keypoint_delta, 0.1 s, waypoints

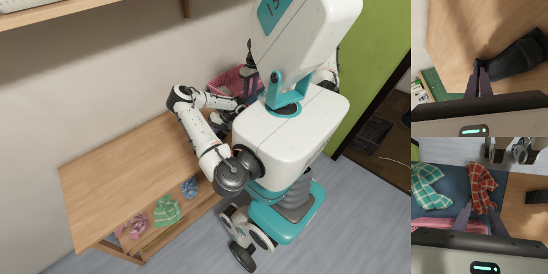R 187 622 840, 0 100 0, -83 0 -56, 45. L -78 723 609, -67 72 -17, 70 69 16, 5. Base. Camera 773, -7 75 66, 100 9 0

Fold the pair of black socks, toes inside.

R499500500501500500502500499 L517522508487485489497490490
